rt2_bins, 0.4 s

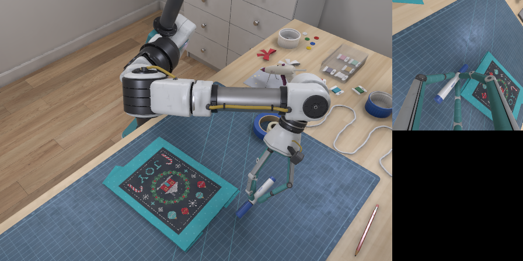R 641 -450 71, -12 -48 -87, -99 2 12, 13, tips 0 -15 199, 9 5 198, -12 7 200. Base. Camera 706 -902 806, -30 59 -75, 89 46 0

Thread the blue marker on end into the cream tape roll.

0 120 180 143 170 96 99 255 128 128 128 128 128 128 128 128 128 128 128 128
